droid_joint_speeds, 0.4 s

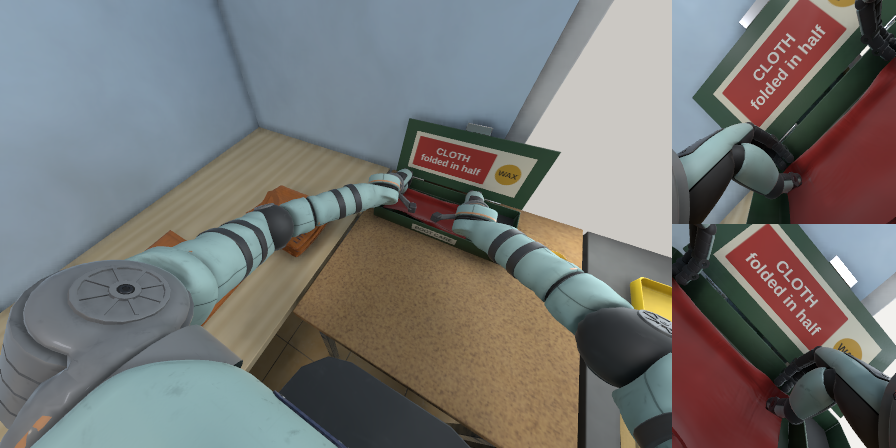R joints 72 10 -72 43 19 -52 99, 702 -11 31, 39 0 -92, 92 -1 39, 17, tips 13 25 104, 17 55 105, 3 55 105. L joints 54 29 -46 62 15 -45 71, 707 176 33, 39 0 -92, -92 1 -39, 15, tips 13 -26 104, 18 -54 105, 3 -54 105. Torso joints 244. Base. Camera 128 43 582, 50 36 -78, 51 -86 -7

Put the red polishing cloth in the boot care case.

[-0.03, 0.24, 0.14, 0.60, 0.24, -0.46, -0.04, 0.65, 0.000, 0.000, 0.000, 0.000, 0.000, 0.000, 0.000, 0.000, 0.000, -0.02, 0.20, 0.00, 0.45, 0.30, -0.38, 0.05, 0.66, 0.000, 0.000, 0.000, 0.000, 0.000, 0.000, 0.000, 0.000, 0.000, 0.002, 0.000, 0.000, 0.000]
